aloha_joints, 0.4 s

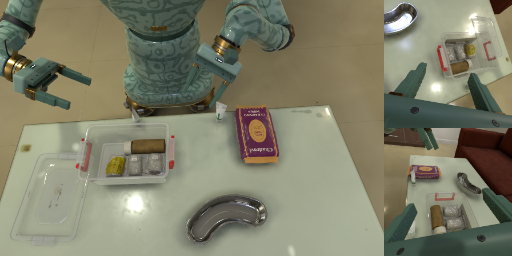R joints 22 42 8 125 -102 81 -98, 514 -199 309, 29 89 -35, 91 -14 38, 110. L joints 45 32 -23 140 80 -108 -114, 532 115 282, 46 -50 -73, -47 -84 29, 70. Torso joints 38. Camera 924 74 798, -50 2 -87, 7 100 -1
[0.782, 0.550, -0.406, 2.442, 1.390, -1.893, -1.997, 0.64, 0.389, 0.731, 0.142, 2.185, -1.778, 1.416, -1.713, 1.00, 0.038]

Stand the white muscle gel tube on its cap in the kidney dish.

[0.552, 0.424, -0.562, 2.403, 1.062, -1.609, -2.510, 0.64, 0.390, 0.729, 0.139, 2.186, -1.779, 1.415, -1.712, 1.00, 0.038]
